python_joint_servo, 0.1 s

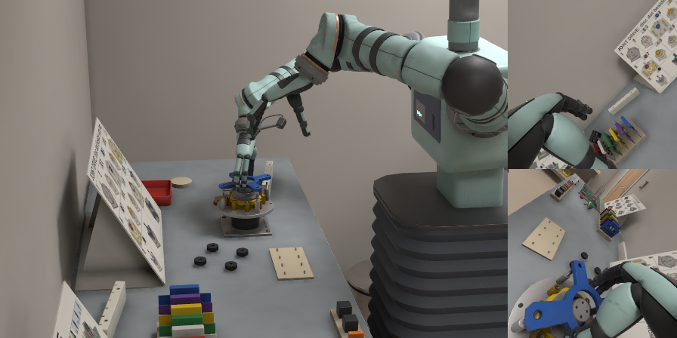R joints 48 75 -59 104 118 -50 -30, 447 -255 130, 1 2 -100, 38 93 2, 61, tips 13 2 105, 18 75 105, 3 76 105. L joints 100 88 -70 126 110 -91 91, 437 239 404, 0 0 -100, -100 0 0, 81, tips 13 10 103, 18 -89 104, 3 -90 105. Torso joints 306. Base. Camera 646 1688 859, -11 -94 -34, -99 11 0
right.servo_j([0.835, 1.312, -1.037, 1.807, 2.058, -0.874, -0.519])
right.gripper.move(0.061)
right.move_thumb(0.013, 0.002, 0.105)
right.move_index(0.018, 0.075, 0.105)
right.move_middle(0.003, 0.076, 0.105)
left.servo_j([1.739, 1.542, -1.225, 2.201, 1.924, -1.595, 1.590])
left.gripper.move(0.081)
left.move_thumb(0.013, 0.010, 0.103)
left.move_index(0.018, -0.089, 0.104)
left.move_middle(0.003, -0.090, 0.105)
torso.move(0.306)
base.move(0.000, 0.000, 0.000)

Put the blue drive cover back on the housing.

right.servo_j([0.834, 1.308, -1.038, 1.805, 2.054, -0.873, -0.519])
right.gripper.move(0.046)
right.move_thumb(0.013, 0.014, 0.105)
right.move_index(0.018, 0.067, 0.106)
right.move_middle(0.003, 0.070, 0.105)
